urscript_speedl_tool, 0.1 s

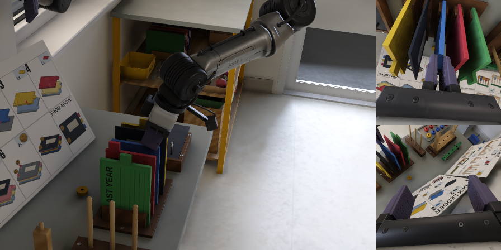R -354 377 1076, 28 57 -77, -73 -40 -55, 94. L -36 611 952, -34 94 7, -19 0 -98, 8. Base. Camera 794, 4 51 86, 100 -7 0

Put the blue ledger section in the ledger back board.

speedl(in_tool([0.000, 0.000, 0.000, 0.00, 0.00, 0.00]), a=5) # right
rq_move(0) # right
speedl(in_tool([-0.039, -0.001, -0.080, 0.00, 0.00, 0.00]), a=5) # left
rq_move(254) # left
set_base([0.000, 0.000, 0.00])
